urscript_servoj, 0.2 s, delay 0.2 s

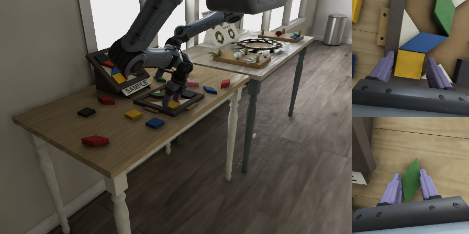R joints 43 24 -65 56 -34 -26 -114, 621 -175 31, 42 17 -89, 38 -93 0, 39. L joints 31 27 -86 102 -41 -73 -51, 322 54 42, 37 2 -93, 6 -100 0, 67. Torso joints 578. Base. Camera -481 926 603, 58 -66 -48, -76 -65 -2
servoj([0.7486, 0.4245, -1.1390, 0.9718, -0.5853, -0.4535, -1.9875]) # right
rq_move(149) # right
servoj([0.5479, 0.4747, -1.5025, 1.7857, -0.7212, -1.2762, -0.8827]) # left
rq_move(73) # left
set_torso([0.578])
set_base([0.000, 0.000, 0.0000])

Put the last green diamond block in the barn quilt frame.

servoj([0.7232, 0.5302, -1.1167, 1.2318, -0.6688, -0.5546, -1.8965]) # right
rq_move(176) # right
servoj([0.4823, 0.5584, -1.3708, 1.8896, -0.8314, -1.3014, -0.8636]) # left
rq_move(92) # left
set_base([0.000, 0.000, 0.0002])
